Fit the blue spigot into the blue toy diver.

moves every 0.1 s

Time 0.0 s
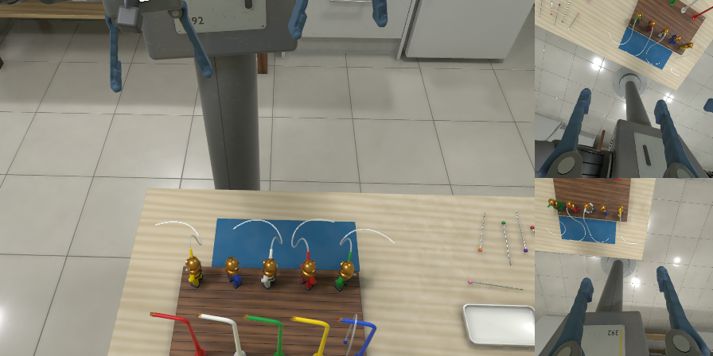C553 R458623387500600500403500477124e377577378 L526612405500600500403500477124e604576419

L500500500500500500460
L500505494499500500460
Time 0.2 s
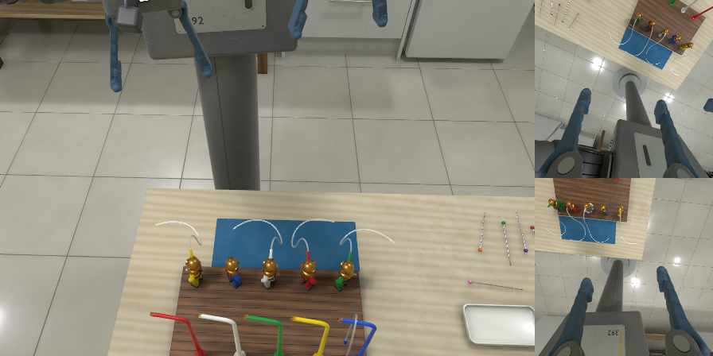C553 R458623387500600500403500477124e377577378 L526612405500600500403500477124e604576419

L500512485498500499460
L500523471496500498500
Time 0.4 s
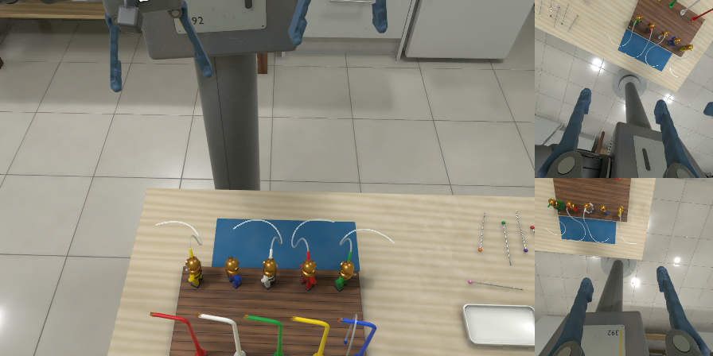C553 R458623387500600500403500477124e377577378 L527614402500600499403500477117e604576418

L500532457493499497500
L499539448491499496460
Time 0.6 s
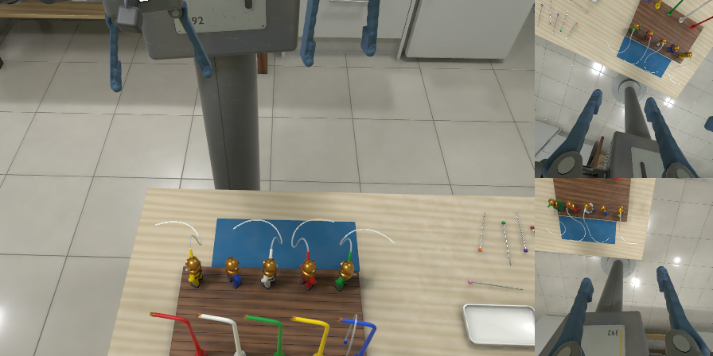C553 R458623387500600500403500477124e377577378 L527620395502600495403501476078e603578417

L499543444490499496460
L499544442490499496460
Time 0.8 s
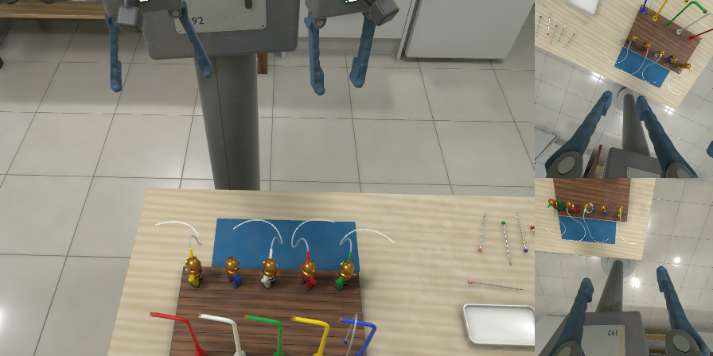C553 R458623387500600500403500477124e377577378 L526627385505599490403503476038e602581413

L500544442490499496471
L500544442490500496500
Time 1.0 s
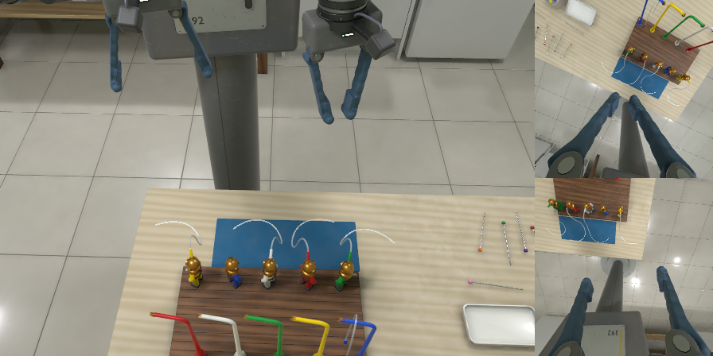C553 R458623387500600500403500477124e377577378 L527635375508599486403504475018e601583410

L499544442489500496500
L499544442489500496500
